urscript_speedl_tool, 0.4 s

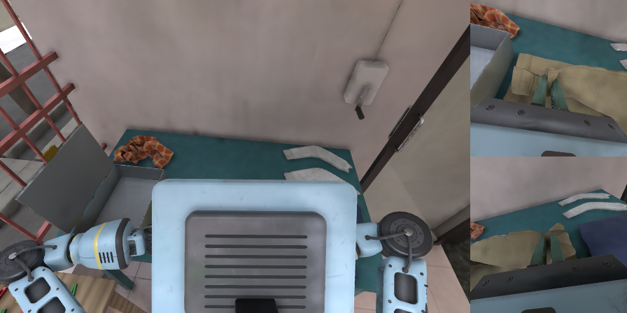R 119 677 357, 13 35 93, 99 0 -14, 9. L -176 739 442, 13 52 84, 99 0 -15, 11. Base. Camera 1569, 1 74 68, 100 -2 0

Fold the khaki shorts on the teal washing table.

speedl(in_tool([-0.047, 0.002, -0.035, 0.01, 0.38, 0.00]), a=5) # right
rq_move(243) # right
speedl(in_tool([-0.018, 0.001, -0.012, 0.00, 0.42, -0.01]), a=5) # left
rq_move(239) # left
set_base([0.000, 0.000, 0.000])
